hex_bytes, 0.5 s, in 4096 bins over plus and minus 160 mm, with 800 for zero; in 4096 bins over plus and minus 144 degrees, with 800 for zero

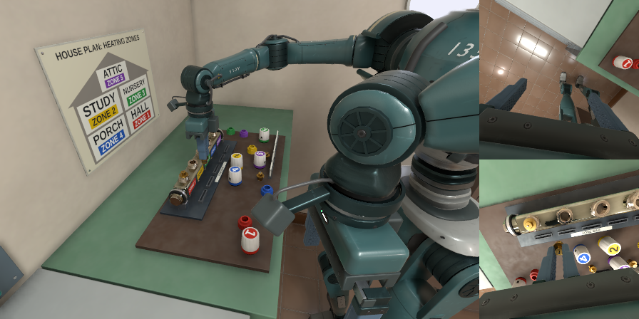R -102 374 609, 0 100 0, 19 0 98, 12. L 107 284 175, 0 100 0, -7 0 100, 110. Base. Camera 520, 0 54 84, 100 0 0

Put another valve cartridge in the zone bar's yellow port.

9F08FB86C800801807FF5800800800800800800000800800800
